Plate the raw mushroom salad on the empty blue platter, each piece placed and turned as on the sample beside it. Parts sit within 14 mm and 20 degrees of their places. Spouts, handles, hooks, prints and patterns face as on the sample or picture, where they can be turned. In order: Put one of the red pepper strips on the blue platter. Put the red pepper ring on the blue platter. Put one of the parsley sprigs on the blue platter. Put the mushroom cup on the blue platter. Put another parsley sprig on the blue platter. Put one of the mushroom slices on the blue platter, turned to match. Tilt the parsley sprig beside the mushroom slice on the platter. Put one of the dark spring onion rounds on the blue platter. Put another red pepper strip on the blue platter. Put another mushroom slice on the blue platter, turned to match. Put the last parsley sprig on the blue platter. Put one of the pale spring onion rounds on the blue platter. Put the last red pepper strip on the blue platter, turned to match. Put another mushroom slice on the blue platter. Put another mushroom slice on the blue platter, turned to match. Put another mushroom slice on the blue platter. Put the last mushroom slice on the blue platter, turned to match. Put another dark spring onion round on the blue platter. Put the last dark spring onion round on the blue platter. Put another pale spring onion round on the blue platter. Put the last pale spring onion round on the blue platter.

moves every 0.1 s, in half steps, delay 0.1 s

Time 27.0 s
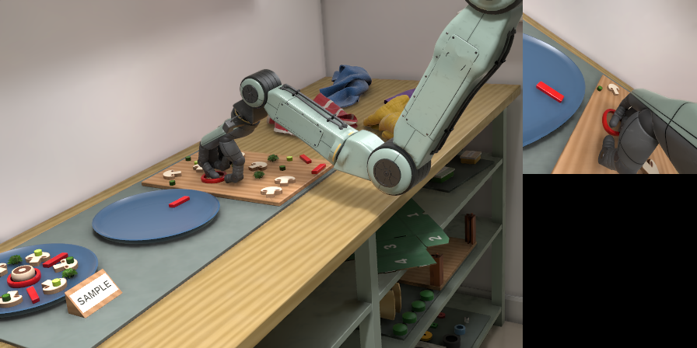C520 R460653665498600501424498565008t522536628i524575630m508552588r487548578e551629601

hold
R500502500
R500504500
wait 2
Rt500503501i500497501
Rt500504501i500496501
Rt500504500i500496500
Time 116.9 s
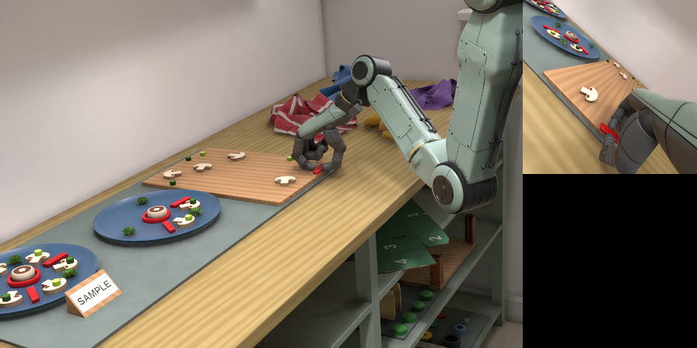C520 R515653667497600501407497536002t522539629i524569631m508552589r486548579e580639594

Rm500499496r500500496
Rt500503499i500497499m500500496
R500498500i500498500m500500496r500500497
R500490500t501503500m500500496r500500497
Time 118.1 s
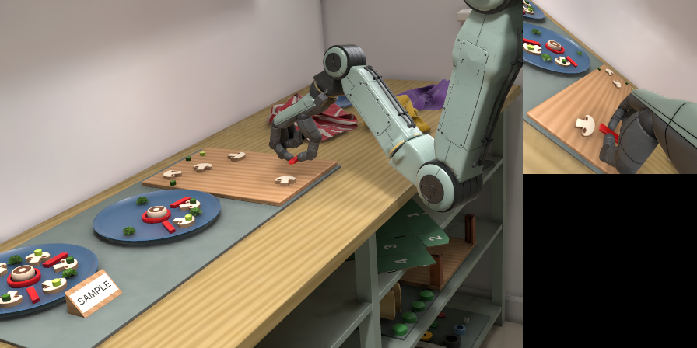C520 R500643661499600501415498553001t522540629i524568631m508553580r486550571e572638595

R404500458500526502500
R405502461500528500500
R405500461502528500500t500503499i501496498
R404500458502526502500
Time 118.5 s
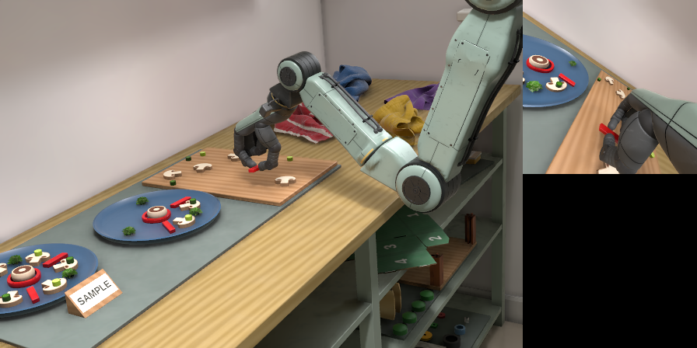C520 R478643652499600501428499569001t522540629i524568631m508553580r486550571e561635593

R404500458500526502500
R405500461500528502500
R405498461500528500500
R406498459500526500500
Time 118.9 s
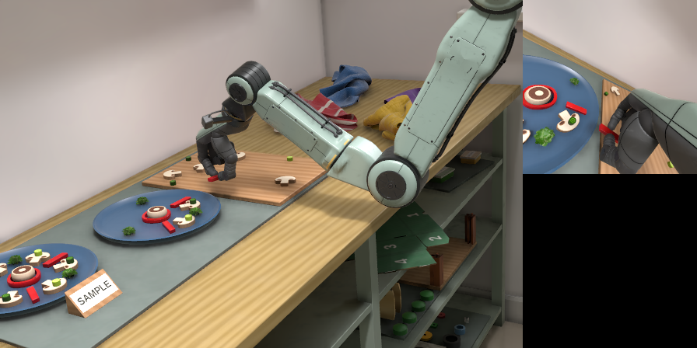C520 R457643643499600502444498583001t522540629i525567631m508553580r486550571e546630590

R406498459502526502500
R407500461502526502500
R411500463500524502500
R421498468500522502500
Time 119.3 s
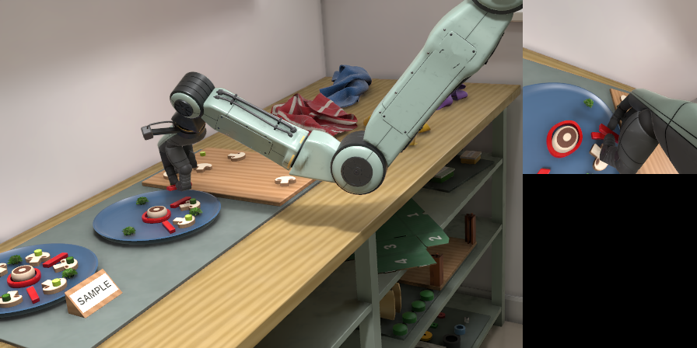C520 R436643635500600502462498593001t522540629i525567631m508553580r486550571e529619587

R432498471500520500500
R438500474500518500500
R446504479500516502500
R455510484500514502500
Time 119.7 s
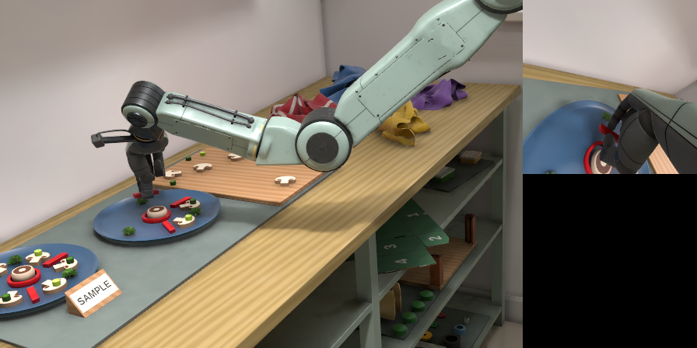C520 R420643628500600502478498597001t522540629i525567631m508553580r486550571e514605584

R461514484500514502500
R465516485500514502500
R473522487502512500500
R481530492502508500500
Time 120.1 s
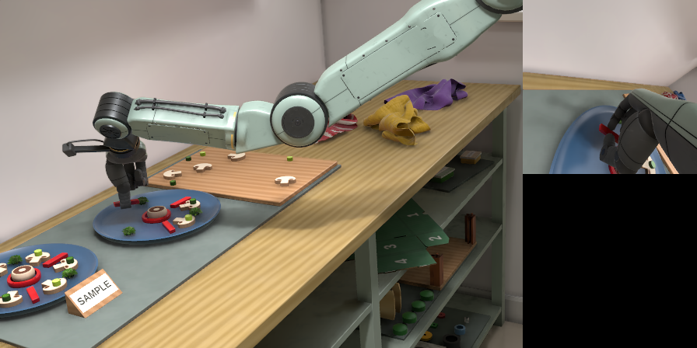C520 R411646624500600502489498599001t522540629i525567631m508553580r486550571e504592582

R488532495500504502500
R496524498
R500514500
R500506500500500500500
